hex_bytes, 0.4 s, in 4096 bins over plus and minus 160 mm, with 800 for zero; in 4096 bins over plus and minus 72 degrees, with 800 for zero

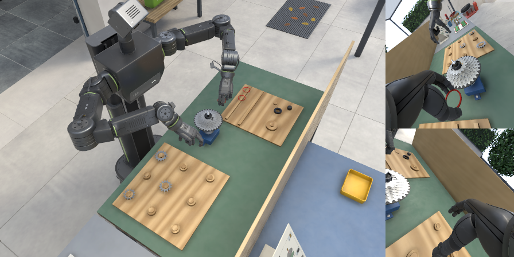R -55 1049 773, 1 100 0, 96 0 -28, 75, tips 13 -4 105, 20 83 105, 5 84 106, -8 34 56, -18 33 49. L 93 1086 1040, -3 100 1, 17 0 99, 37, tips 13 -14 105, 20 -64 105, 5 -63 105, -9 -34 51, -18 -33 46. Base. Camera 1259, -3 78 63, 100 4 0

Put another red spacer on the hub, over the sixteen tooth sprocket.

7FB80080180080080010980080080080080080080080080080080080080080080095152E6F87EF8068E9B80800800800800800800800800800800800800800800800800800800
